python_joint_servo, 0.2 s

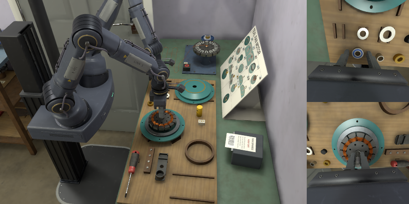R joints -25 38 -12 102 -17 47 24, 454 -106 106, 0 0 -100, 5 -100 0, 14. L joints -7 36 -5 121 -37 29 35, 383 182 28, 0 0 -100, -1 -100 0, 52. Torso joints 529. Base. Camera 605 -986 958, -15 74 -66, 99 15 -6
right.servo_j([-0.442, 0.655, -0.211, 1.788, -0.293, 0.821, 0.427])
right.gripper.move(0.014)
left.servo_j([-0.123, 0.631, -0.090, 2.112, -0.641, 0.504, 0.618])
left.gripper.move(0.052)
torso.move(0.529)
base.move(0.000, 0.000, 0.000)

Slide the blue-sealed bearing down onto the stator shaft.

right.servo_j([-0.437, 0.673, -0.213, 1.796, -0.296, 0.794, 0.429])
right.gripper.move(0.000)
left.servo_j([-0.123, 0.640, -0.094, 2.113, -0.645, 0.494, 0.622])
left.gripper.move(0.012)
